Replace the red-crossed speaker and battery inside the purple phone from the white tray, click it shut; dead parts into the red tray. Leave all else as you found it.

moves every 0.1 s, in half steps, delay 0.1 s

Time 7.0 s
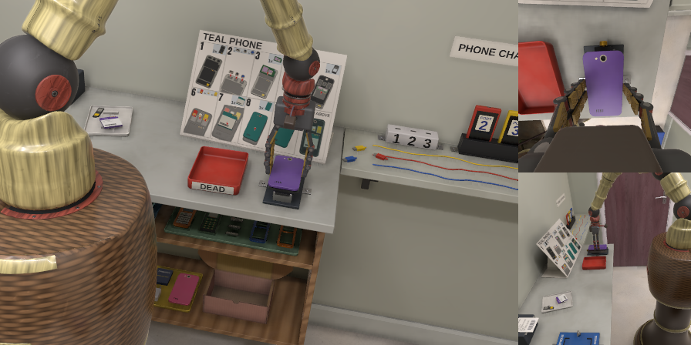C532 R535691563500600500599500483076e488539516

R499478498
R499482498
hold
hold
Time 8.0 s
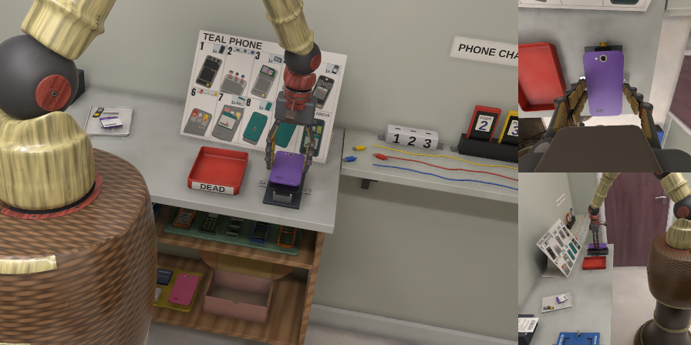C532 R534687563500600500599500483075e486536515

R411486513
R391492517
R384496518
R382496517
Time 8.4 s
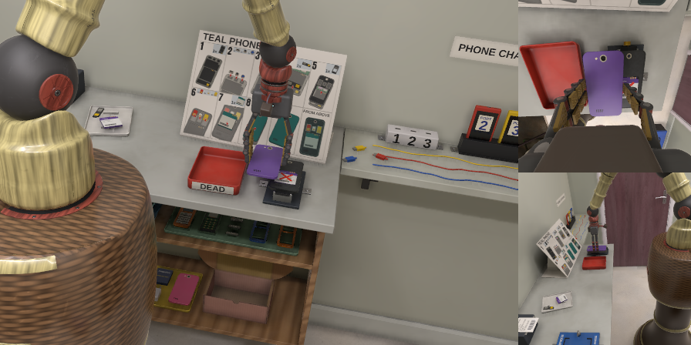C532 R513686567501600500599499483075e475531518

R385496517
R384498515
R385496517
R382498517
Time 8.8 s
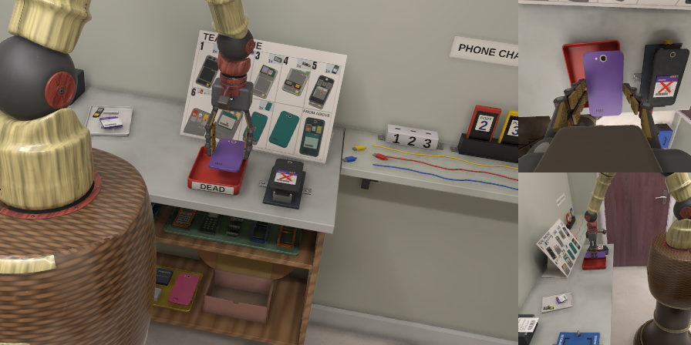C532 R492686570501600499599499483075e462527522

R384498518
R385510517
R392522516
R414550511
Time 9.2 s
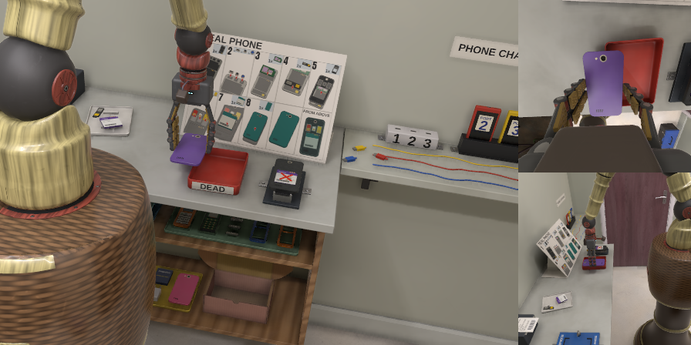C532 R466688575501600499599499483075e449527526

R441568508
R470564505
R490546501
R500528497
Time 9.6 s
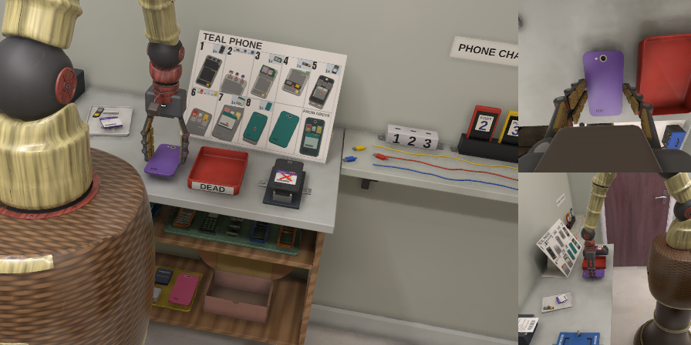C532 R458700576501600499599499483075e446536533

R502518496
R502506499
hold
hold
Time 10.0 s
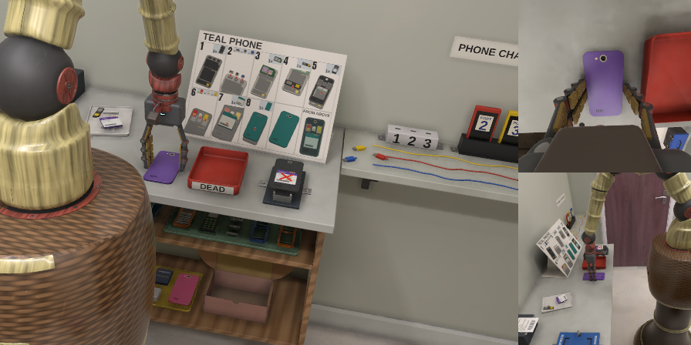C532 R458703576501600499599499483075e446538534

R502500499501500502511
R502498499
hold
hold
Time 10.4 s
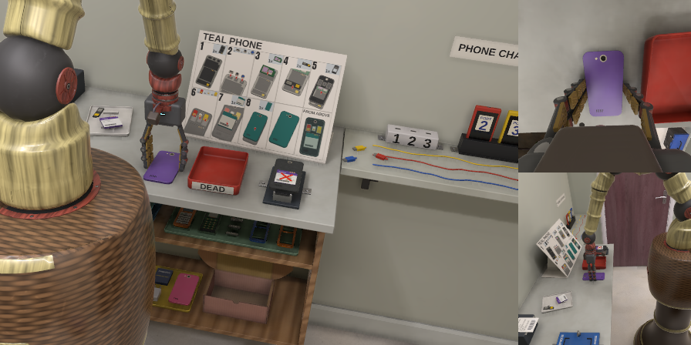C532 R458703576500600500599500483079e446538534

hold
hold
hold
hold
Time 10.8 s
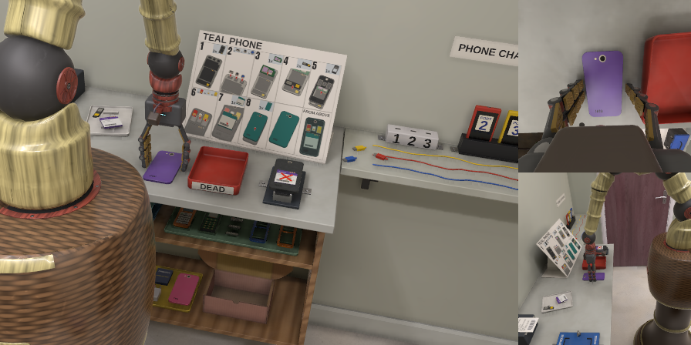C532 R458703576500600500599500483087e446538534

hold
hold
R503498497
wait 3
R503482497
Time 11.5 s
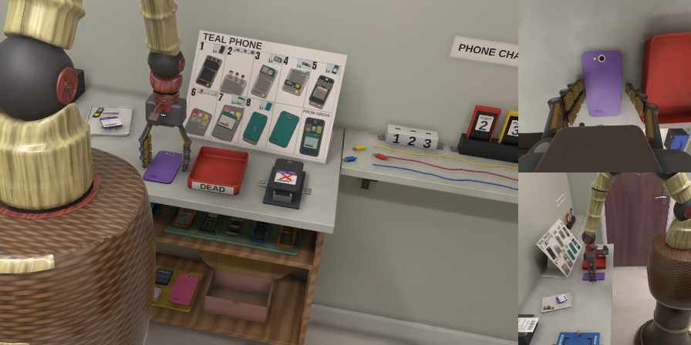C532 R458703576500600500599500483087e447538534

R505464496
R520436496
R539420490
R572426488
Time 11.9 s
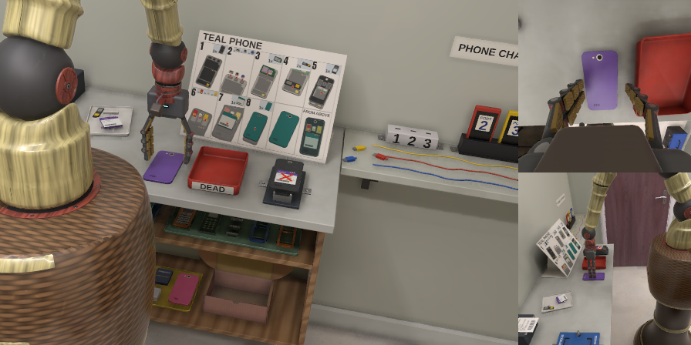C532 R462692576500600500599500483087e448530528

R597450480
R615476480499500498497
R618490481
R618498478
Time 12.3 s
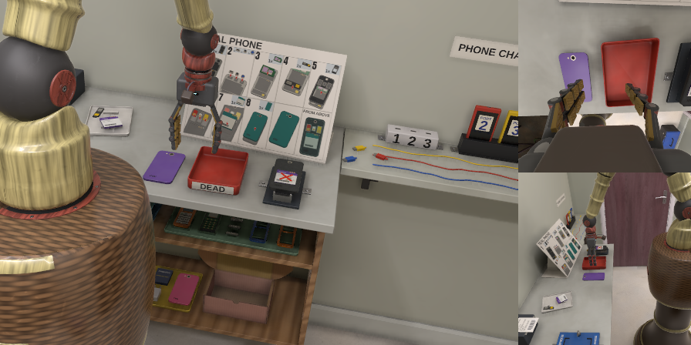C532 R486686571500600500599500484087e459527522

R618498478
R616496479
R615498478
R616498479
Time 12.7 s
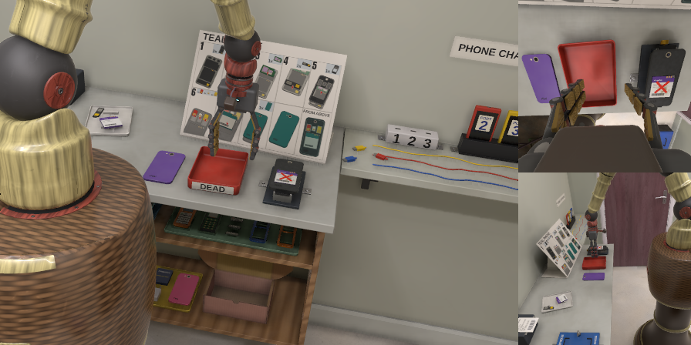C532 R507686568499600500599501483084e472530518

R614498479
R611502481
R599506481
R572510486500502497500
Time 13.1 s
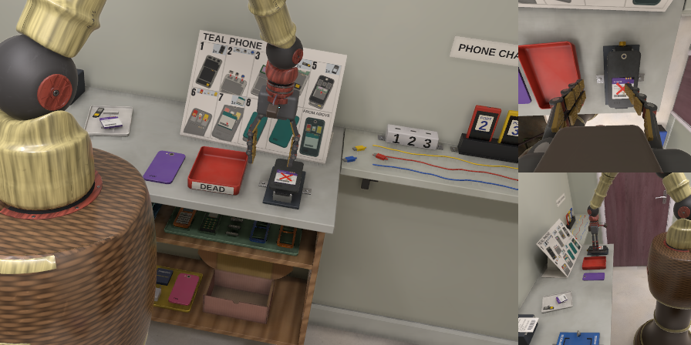C532 R530687564499600500599501484084e484536515

R540512492
R513508497
R502500499
hold
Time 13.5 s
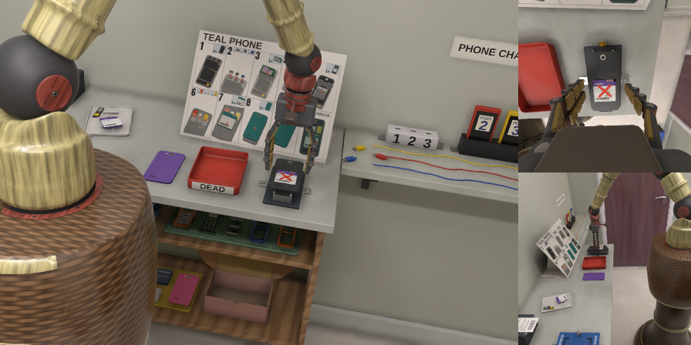C532 R535689563500600500598500483084e487538515

hold
hold
R499498498
hold
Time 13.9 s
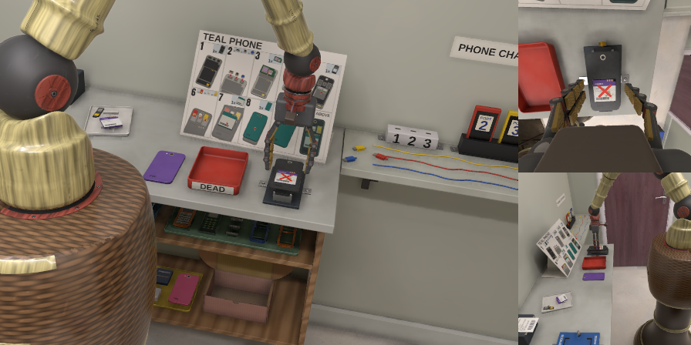C532 R536689563500600500598500483084e487538515

R496498498
hold
hold
hold
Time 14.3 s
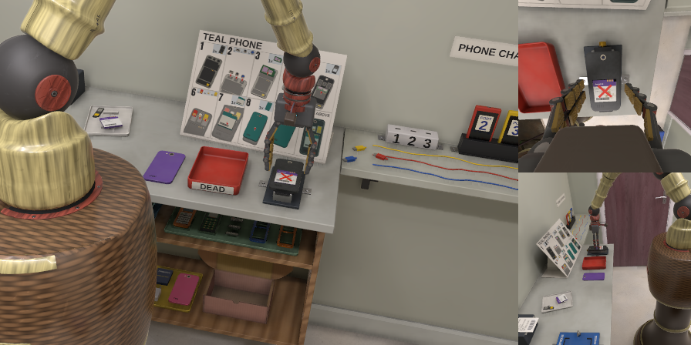C532 R535689563500600500598500483084e487538515

R497502500
R497508500
R497512500
R499512498500500500483
R499510498
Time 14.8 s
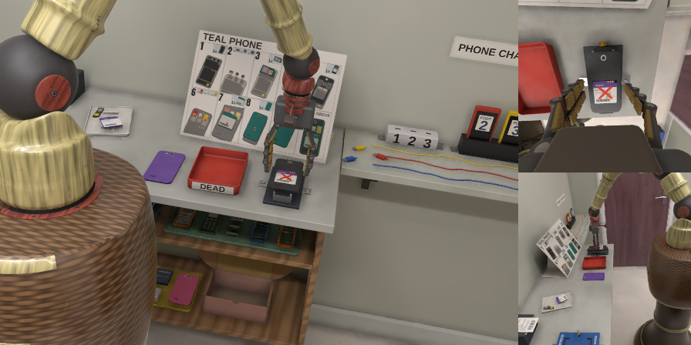C532 R535692563500600500598500483084e488541516

R499508498
hold
hold
hold
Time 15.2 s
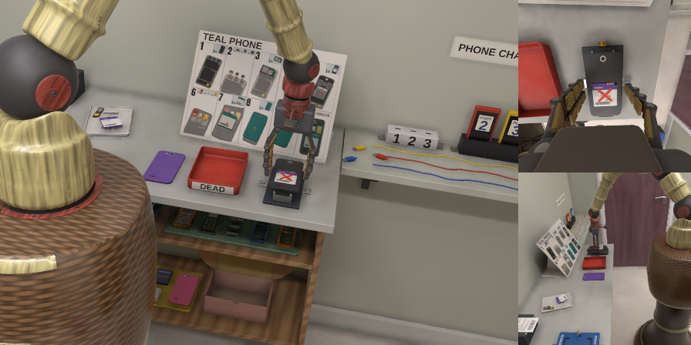C532 R535693563500600500598500483077e489542516

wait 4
R497496497500500500490
hold
R495496497
hold
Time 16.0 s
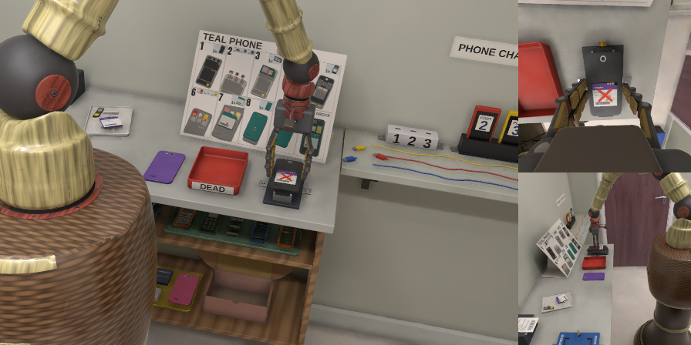C532 R535693563500600500598500483072e488541516

hold
hold
hold
R497492497
R497488497
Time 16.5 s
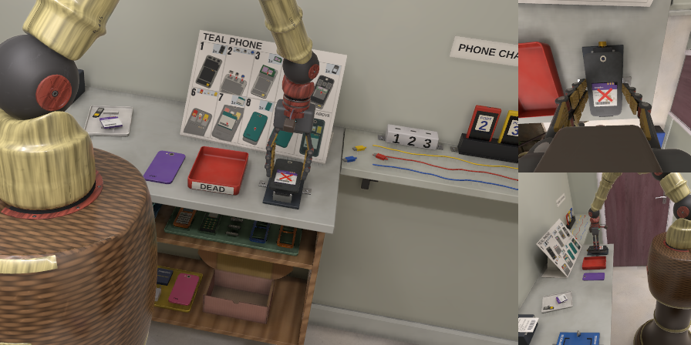C532 R535693563500600500598500483072e488541516

R496484498
R496476498
R496468498
R497474497
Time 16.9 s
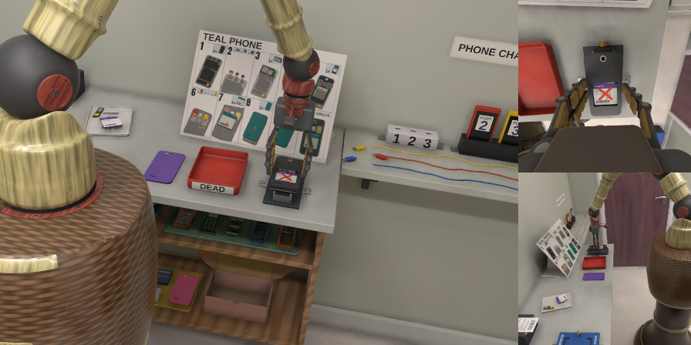C532 R535690563500600500598500483072e487539515

R499486498
hold
hold
hold
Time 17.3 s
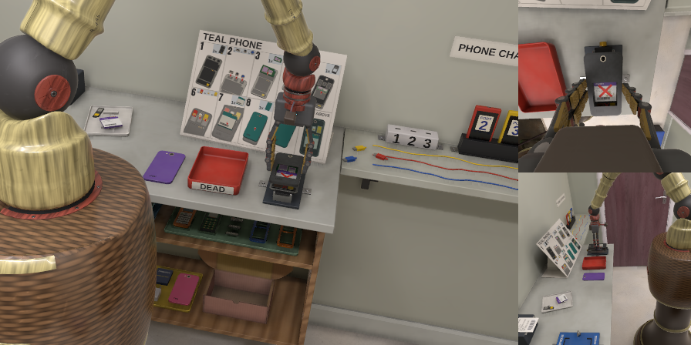C532 R535689563500600500598500483072e487538515

R487488500
R473480502
R444478509
R415484512
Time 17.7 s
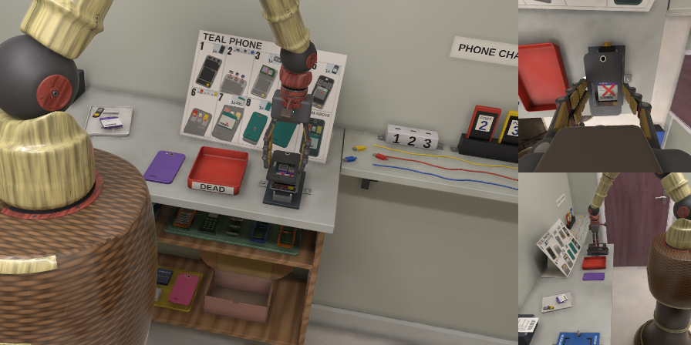C532 R528686565500600500598500483072e484535515

R395490513
R390494516
R388496517
R390498516
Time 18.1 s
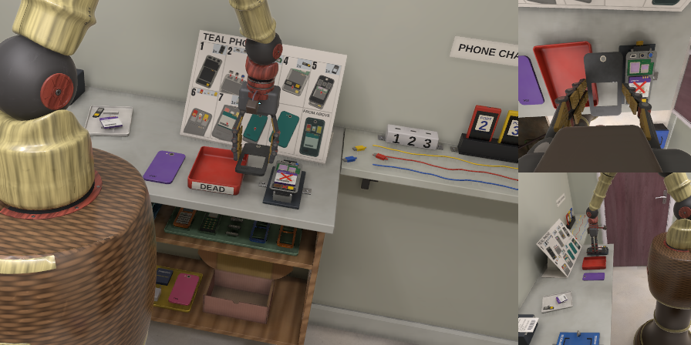C532 R508686568501600500598499483072e472530518

R390496516
R388496517
R387496516
R387496516
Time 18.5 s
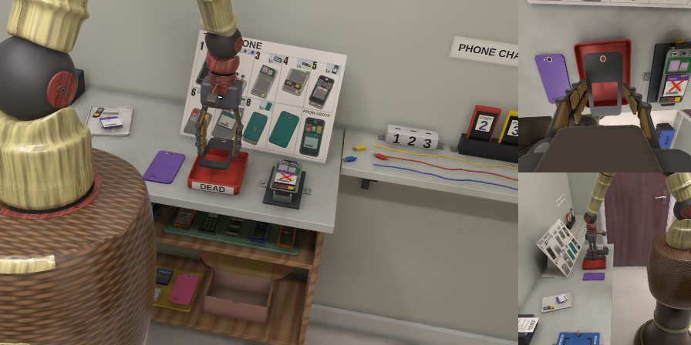C532 R486686572501600500598499483072e460527522

R387496516
R388498517
R390498516
R391496517501498504500
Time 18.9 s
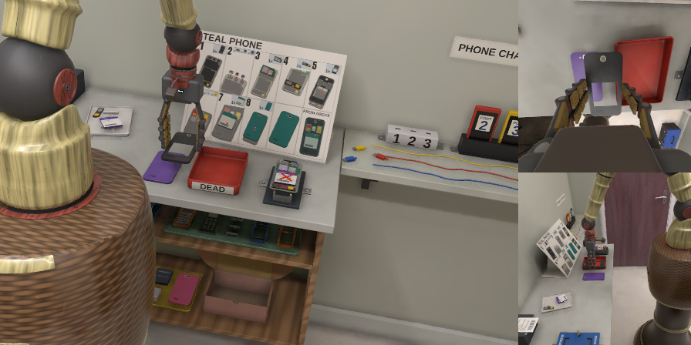C532 R463686575501600499598498483072e447525525

R390496516
R390500516
R392512516
R400528515
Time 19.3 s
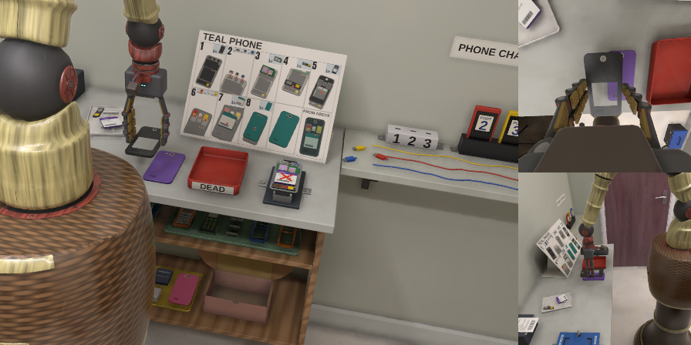C532 R441686579501600500599499483072e434526528

R423552511
R448566507
R476560502
R494542500
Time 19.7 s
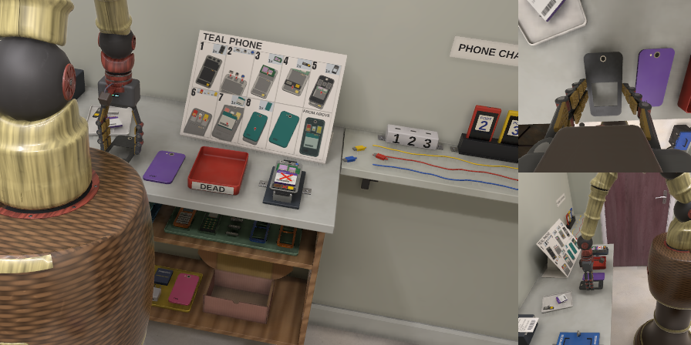C532 R428698581500600499599499483072e427535535

R503524497
R503514497
R502506499
hold
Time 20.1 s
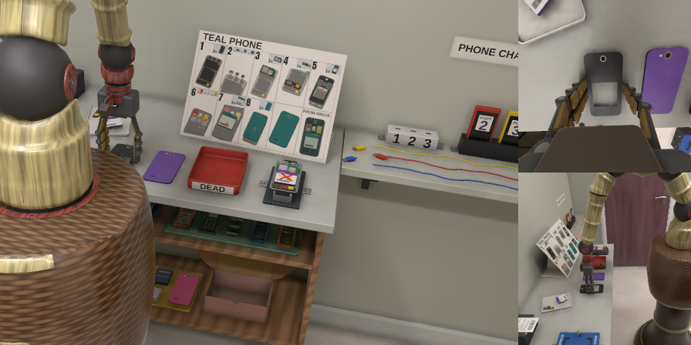C532 R429702581500600500599500483072e427538537

hold
R502498499500500500511
hold
R502496499
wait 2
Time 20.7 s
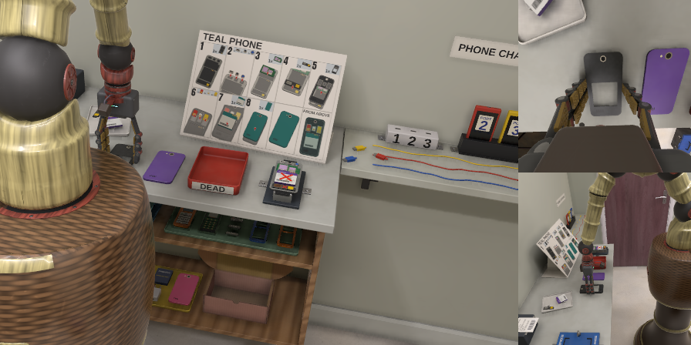C532 R428702581500600500599500484074e427538537

hold
hold
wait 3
R503498497
R505498496
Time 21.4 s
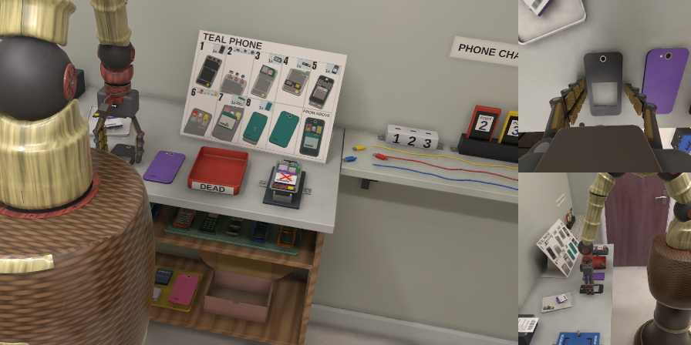C532 R429702581500600500599500483083e427538537

hold
R503496497
hold
hold
R502482499
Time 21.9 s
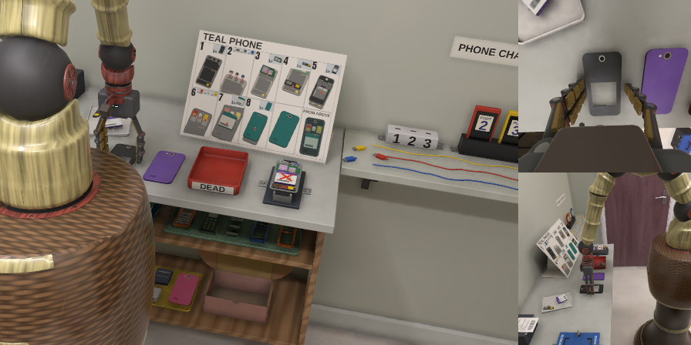C532 R429702581500600500599500483083e427538537

R506466498
R517438496
R533422490500500500479
R562424486
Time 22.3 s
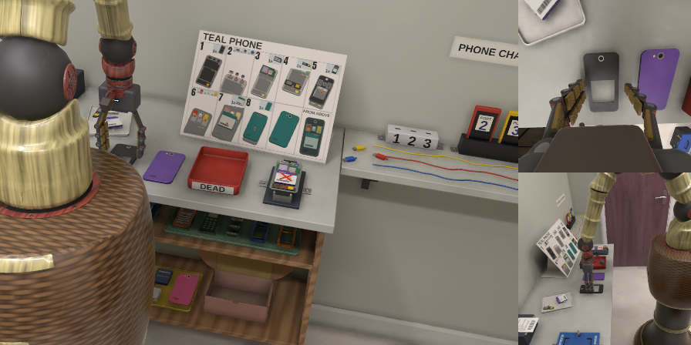C532 R431694581500600500599500484083e429530531

R588444480
R605470478
R612488477
R613498474
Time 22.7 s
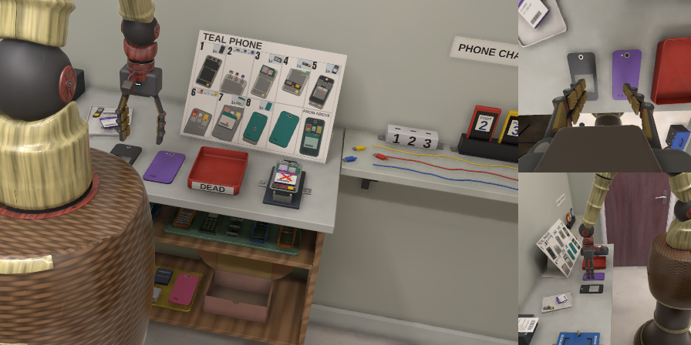C532 R449685577499600500599501484070e441524525

R613498474
R613498474
R613498474
R613498474
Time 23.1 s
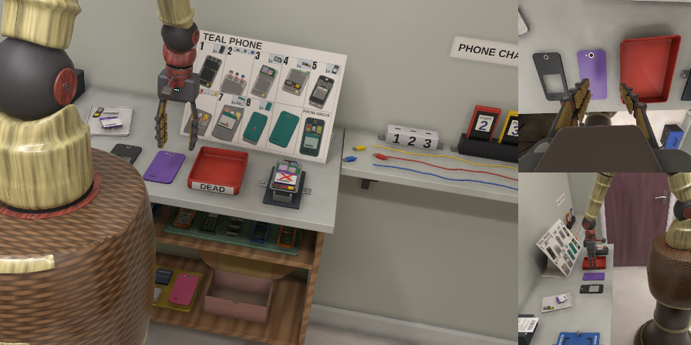C532 R471685573499600500599501484062e454525522

R612498477
R612498477
R612498477
R611498476
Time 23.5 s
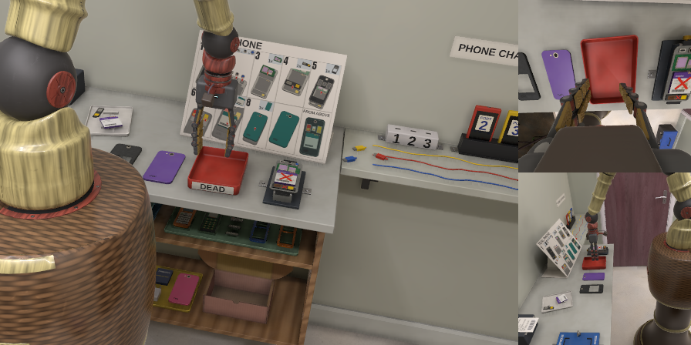C532 R497685567499600500599501484062e467527518

R611498476
R611498476
R610498477
R602502478
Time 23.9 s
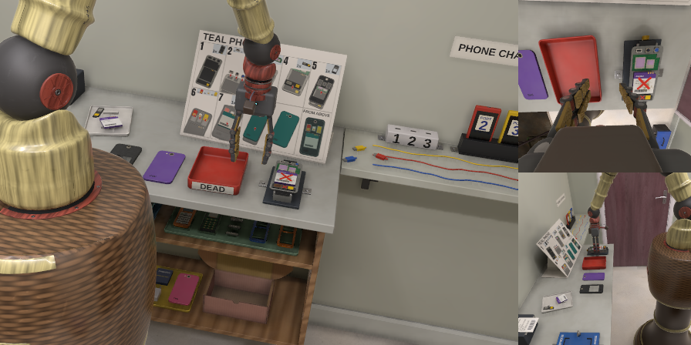C532 R517685563499600500599501484062e479531515

R594506480
R566510485
R538510491
R512506495
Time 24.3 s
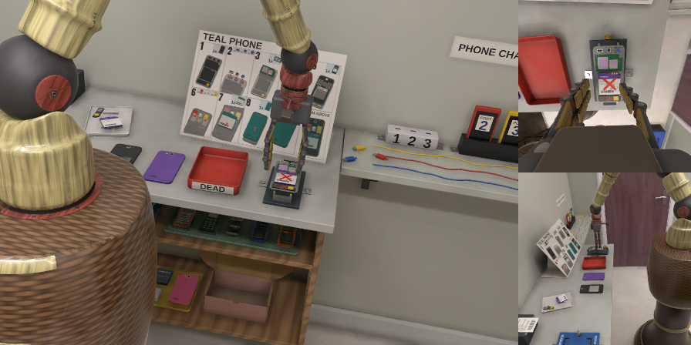C532 R534687560498600500599502483062e487537513

hold
R496498498500500497500
hold
hold
